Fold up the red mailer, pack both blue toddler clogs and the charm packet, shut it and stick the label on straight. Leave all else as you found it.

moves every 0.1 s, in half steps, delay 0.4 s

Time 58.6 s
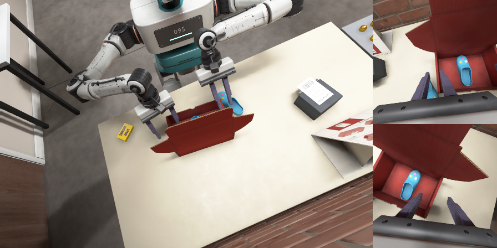C565 R446688321510597478416496445082e374648355 L509685345519590460407504464033e561626404

R386534543510466512500 L522512532521482523500
R386536547511466511507
R386538549511468511500
R393534545509470510500
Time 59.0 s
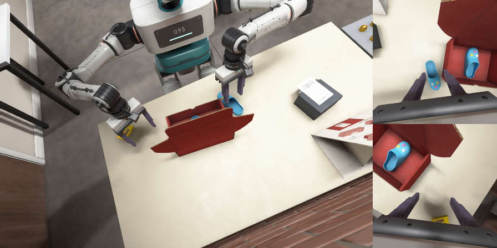C565 R419693322508599489434497425107e356652364 L517690357498599487418491443059e574635412

R436520527506480507500
R478506509
hold
hold
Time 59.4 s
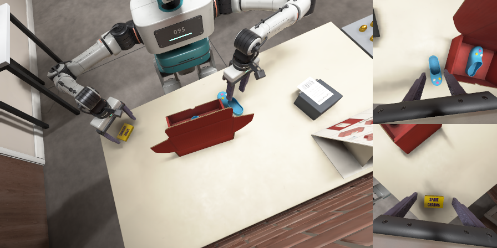C565 R394701332502600498454499411115e340655379 L518691360491599494422489439059e578638415

hold
hold
L498528499
L494554498e503516497
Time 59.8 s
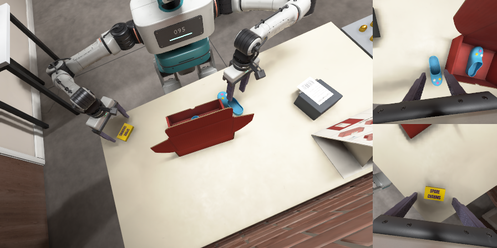C565 R388702335500600500460500408115e336656384 L519691360492599493422489439059e577638415

L494564498
L495560496500498500500
L495560496
L494558498
L494550498
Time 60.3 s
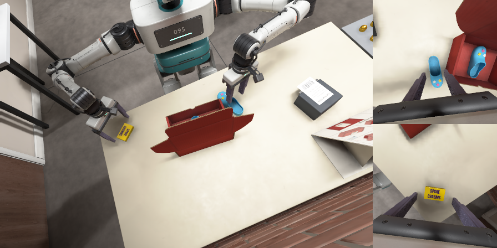C565 R389702334500600500460500409115e336656384 L518697359492599494422490439059e578640415

L497536497
L499520497
hold
hold
